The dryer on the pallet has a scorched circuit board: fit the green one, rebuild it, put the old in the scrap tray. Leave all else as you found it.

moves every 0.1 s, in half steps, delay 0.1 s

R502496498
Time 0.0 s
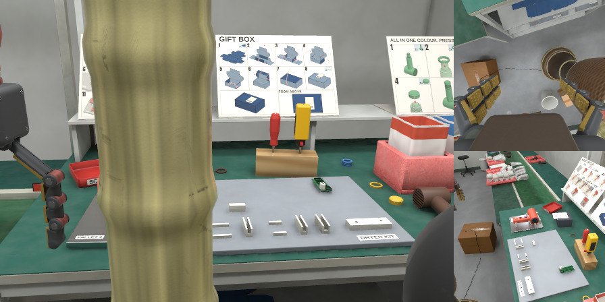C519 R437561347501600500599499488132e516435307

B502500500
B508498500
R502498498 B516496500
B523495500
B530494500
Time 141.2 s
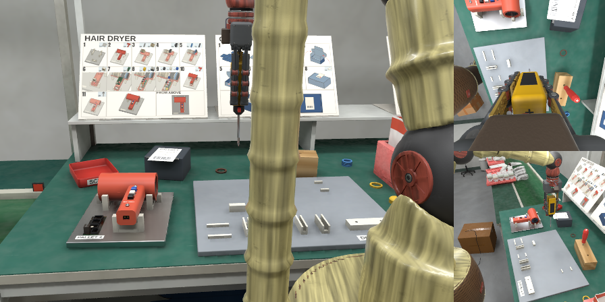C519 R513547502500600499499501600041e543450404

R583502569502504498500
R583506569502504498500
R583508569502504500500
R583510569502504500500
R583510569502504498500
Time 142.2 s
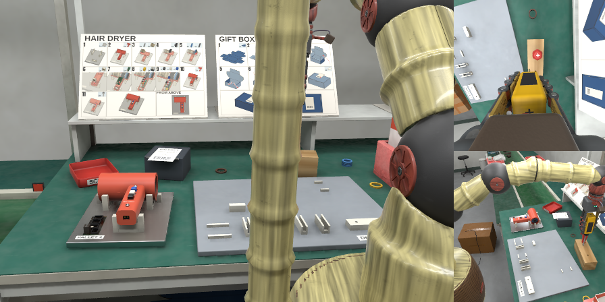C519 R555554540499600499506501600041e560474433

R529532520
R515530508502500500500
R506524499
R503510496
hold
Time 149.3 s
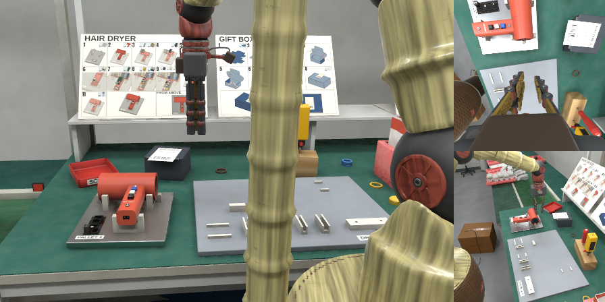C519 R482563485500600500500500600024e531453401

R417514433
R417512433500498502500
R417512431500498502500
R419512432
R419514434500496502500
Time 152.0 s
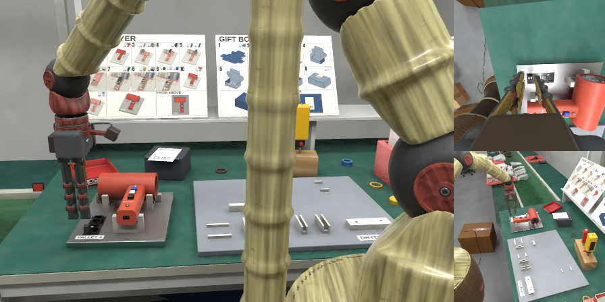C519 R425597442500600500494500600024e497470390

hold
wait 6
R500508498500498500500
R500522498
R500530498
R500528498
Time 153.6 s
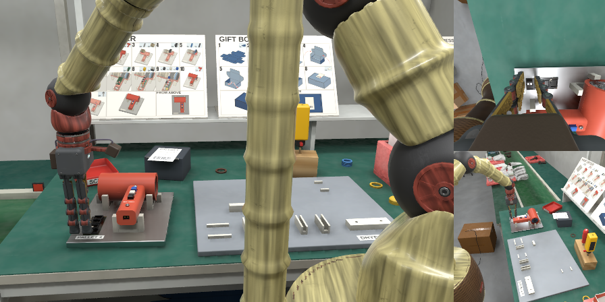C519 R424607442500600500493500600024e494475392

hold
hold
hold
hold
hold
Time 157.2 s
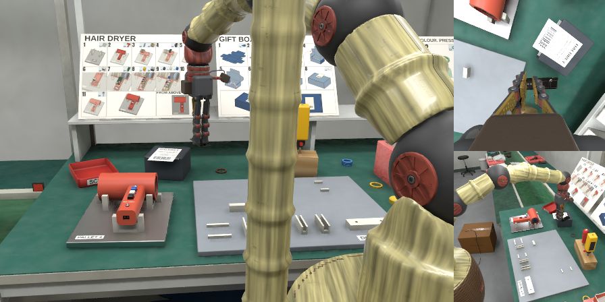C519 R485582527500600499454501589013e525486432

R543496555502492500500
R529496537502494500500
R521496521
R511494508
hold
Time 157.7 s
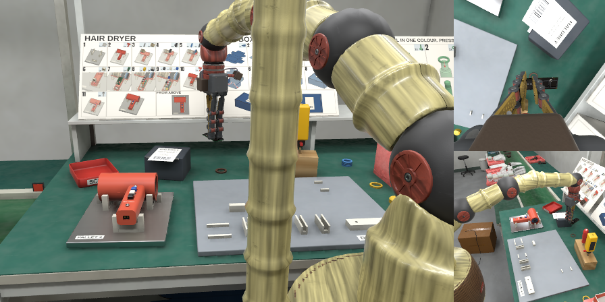C519 R493582540500600499450500586013e529499440

hold
R503498494
hold
B499503500
B498509500
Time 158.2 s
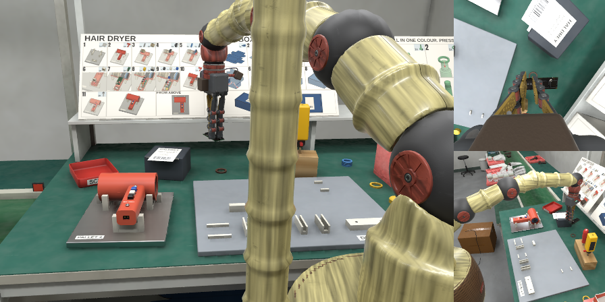C519 R493582540500600500450500587013e529500441

B496516500
B494523500
B492529500
B491534500
B490539500
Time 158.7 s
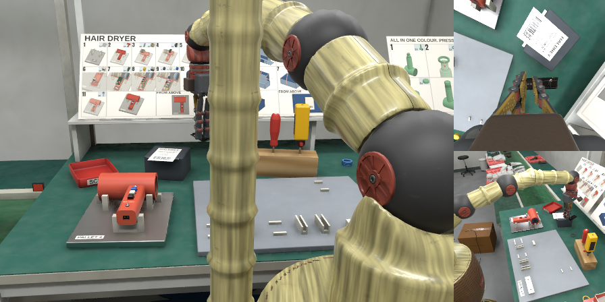C519 R483582539500600500450500587013e519500439

B489544500
B488547500
B487550500
B487552501
B486553501
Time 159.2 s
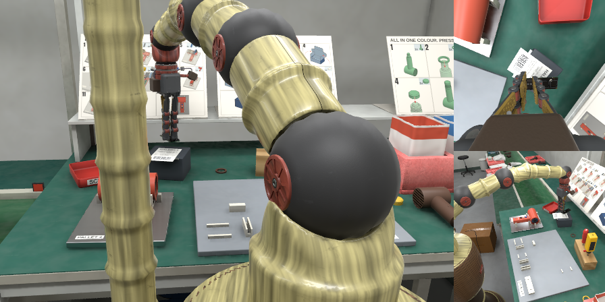C519 R456582535500600500450500587013e495500436

B486553500
B487552500
B487551500
B487548500
B489544500
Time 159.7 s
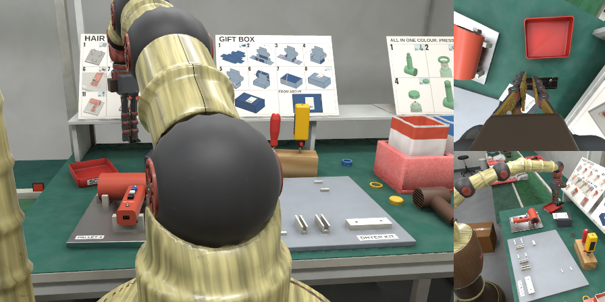C519 R428582531500600500450500587013e466499433

B490540500
B491536500
B492530500
B494524500
B496517500
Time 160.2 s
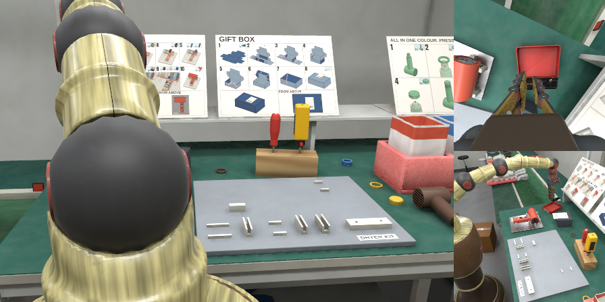C519 R408582529500600500450500587013e445499430

B497510500
hold
hold
hold
hold
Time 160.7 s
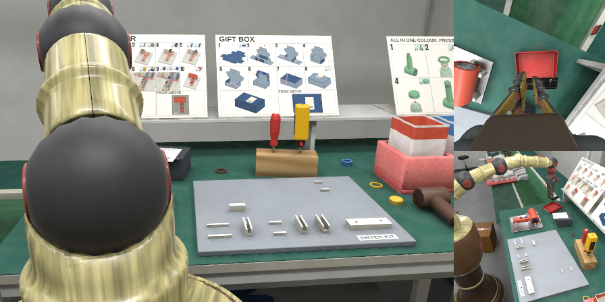C519 R405582528500600500450500587013e440499429

hold
hold
hold
hold
hold
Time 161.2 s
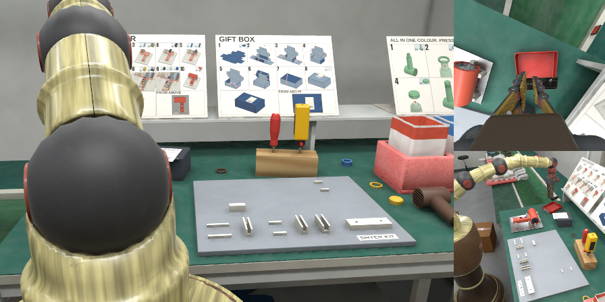C519 R404582528500600500450500587013e440500429

R503496494
hold
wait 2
R501508494
R501524494
R499544494
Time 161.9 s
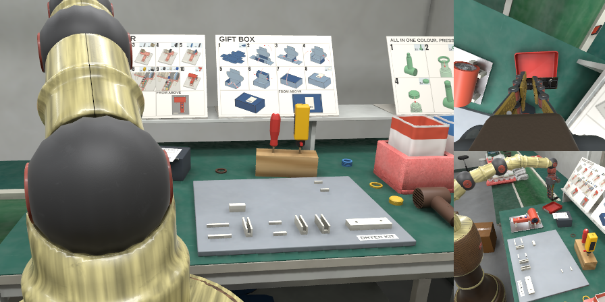C519 R404583528500600500450500587013e440500429

R497554493
R497562493
R497560493
R499556494
R501546494
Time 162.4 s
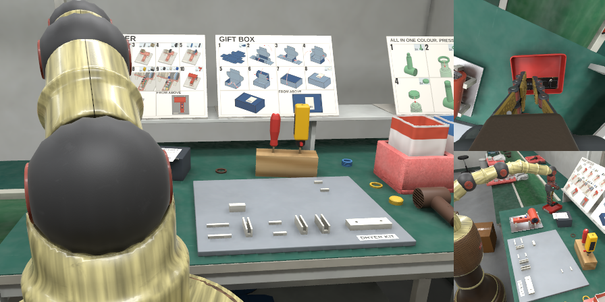C519 R403600528500600499450501587013e439506431

R501536496
R503528494
R503522494
R503514494
R503506496
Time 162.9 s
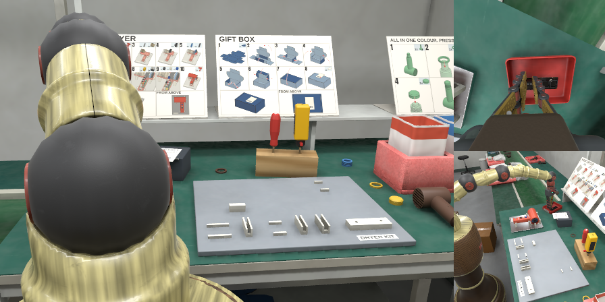C519 R403609528500600500450500586013e438511432

R503500494500500500511
hold
hold
hold
hold
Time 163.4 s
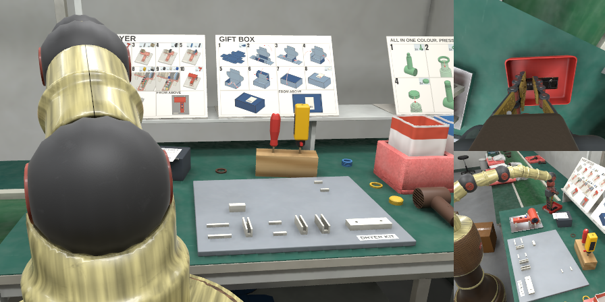C519 R403610528500600499450501587018e438512432

hold
hold
hold
R503494496
hold
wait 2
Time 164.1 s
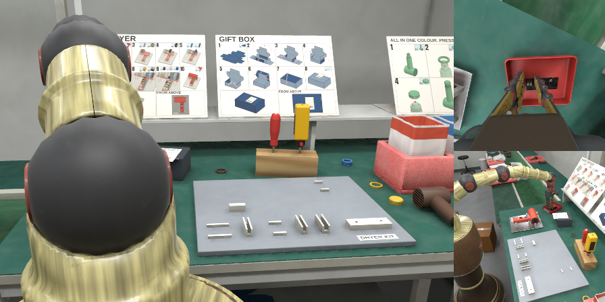C519 R403610528500600499450501587024e438512432

hold
hold
R503494492
hold
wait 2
R503482496
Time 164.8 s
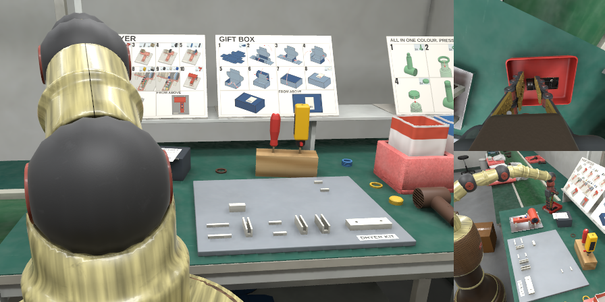C519 R403610527500600499450500587024e438512432

R503468496
R503448496
R503436494
R503420492
R506412485500500500540
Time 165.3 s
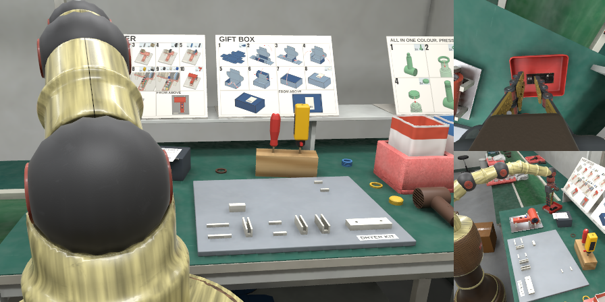C519 R403599527500600500450500587024e439506430

R511412469500500500540
R517418454500500500540
R520428442500500500540
R523434441500500500540
R520446444498500500538
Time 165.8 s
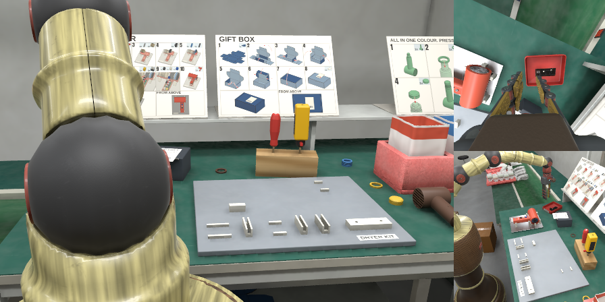C519 R406578517500600501450499587036e442485421

R517456454
R513470467
R509480479
R506488489
hold
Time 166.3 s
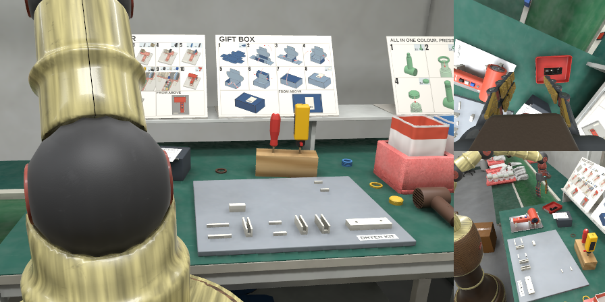C519 R409570508500600500450500587070e445472413

hold
hold
hold
hold
hold
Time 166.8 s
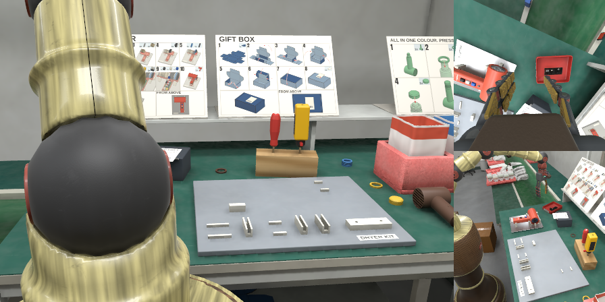C519 R409570508500600500450500587070e445472413

hold
hold
hold
hold
hold
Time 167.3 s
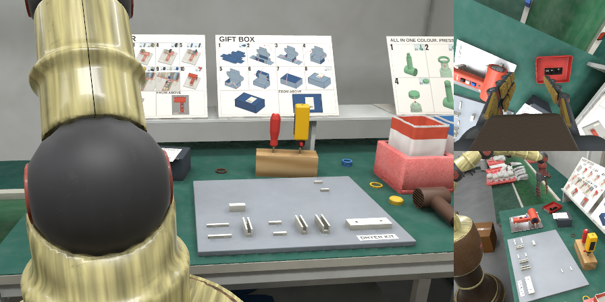C519 R409570508500600500450500587070e445472413

done
